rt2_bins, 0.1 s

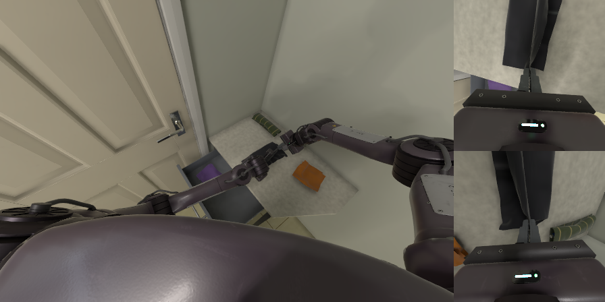R 634 -212 837, 28 29 -91, 62 67 40, 2. L 468 -64 843, 38 0 -92, -60 -76 -25, 2. Base. Head 9 57. Camera 126 9 1530, 53 8 -84, 15 -99 0

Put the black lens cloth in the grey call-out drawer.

0 128 128 128 128 128 128 255 128 128 128 128 128 128 244 128 128 128 128 128
